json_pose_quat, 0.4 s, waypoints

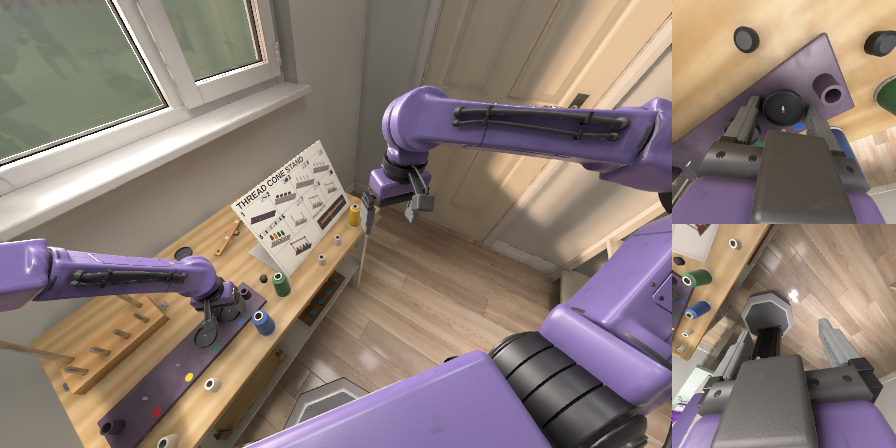R 390 -230 342, 0 0 -100, 0 -100 0, 94. L 449 198 36, 0 0 -100, -13 -99 0, 68. Base. Camera 124 -24 695, 62 -20 -76, -31 -95 0
{"right": {"position": [0.390, -0.230, 0.342], "rotation": [0.000, 1.000, -0.001, -0.001], "gripper": 0.094}, "left": {"position": [0.449, 0.198, 0.036], "rotation": [0.001, 0.998, -0.067, 0.000], "gripper": 0.068}, "base": [0.000, 0.000, 0.000]}

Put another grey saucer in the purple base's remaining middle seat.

{"left": {"position": [0.472, 0.213, 0.094], "rotation": [-0.005, 0.983, -0.184, -0.023]}}
